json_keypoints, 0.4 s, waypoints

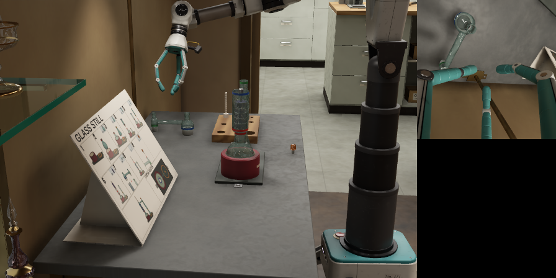R 703 -178 171, 12 49 -87, 20 84 50, 38, tips 0 -25 200, 22 13 200, -22 13 199. Base. Camera 490 1737 648, 4 -94 -33, -100 -4 -1
{"arm": {"points": [689.1, -236.7, 275.1, 697.5, -202.9, 156.7, 709.3, -153.9, 185.8], "thumb": [0.0, -25.5, 199.6], "index": [22.0, 13.0, 199.7], "middle": [-22.1, 12.7, 199.1]}, "base": [0.0, 0.0, 0.000]}

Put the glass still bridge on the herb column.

{"arm": {"points": [689.5, -234.3, 275.4, 697.8, -200.9, 156.8, 709.5, -151.8, 185.8], "thumb": [0.0, -25.1, 199.2], "index": [22.1, 13.1, 199.2], "middle": [-22.4, 12.4, 199.1]}, "base": [1.8, -26.2, 0.000]}
